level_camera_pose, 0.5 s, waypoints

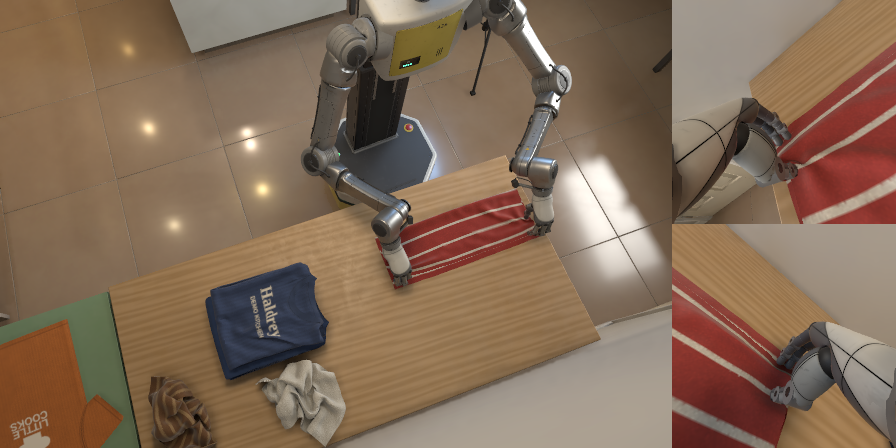R 220 1640 406, 1 100 -3, 40 -3 -92, 40, tips 14 22 134, 25 77 137, 7 80 136, -11 77 132. L 687 1640 574, 1 100 -3, -27 3 96, 40, tips 14 -22 134, 26 -79 137, 6 -78 136, -11 -81 133. Base. Camera 2459, 0 94 33, 100 0 0
R555910352501600497540497408040t500500500i500500500m500500500r500500500 L672910394501600497473503596040t500500500i500500500m500500500r500500500 B500500500

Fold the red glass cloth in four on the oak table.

R556910350501600498540498408050t500495500i499507499m500505500r500507499 L672910392501600498473502596050t499504500i499496498m500494500r500497498
